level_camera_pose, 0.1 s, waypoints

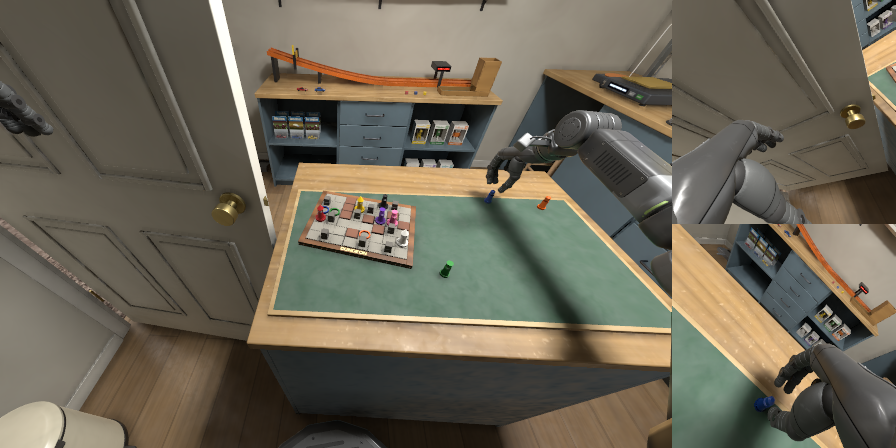R 449 397 565, 0 100 0, -15 0 99, 24, tips 15 27 124, 24 66 125, 6 66 125, -10 40 66, -21 39 60. L -373 139 257, 0 100 0, 14 0 -99, 96, tips 15 12 123, 21 -106 124, 4 -106 125, -13 -107 122, -28 -104 102. Base. Camera 1329, 1 70 71, 100 -1 0
R612599391500600500485500599024t500500500i500500500m500500500r500500500l500500500 L407535314500600500514500401096t500500500i500500500m500500500r500500500l500500500 B500500500

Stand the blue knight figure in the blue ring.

R612600391500600500485500599024i500501500m500501500l499500500 L407535314500600500513500401096
